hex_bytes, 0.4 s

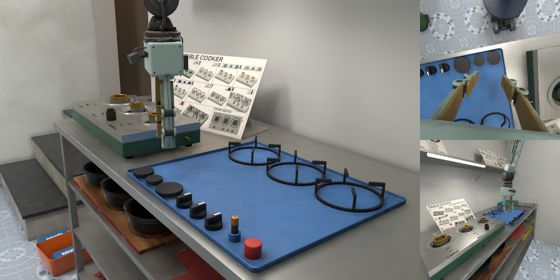R -118 307 1013, -1 100 2, -27 -2 96, 74. Base. Camera 427, 0 30 95, 100 0 0

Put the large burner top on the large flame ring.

8433D99728058168E093F800800800
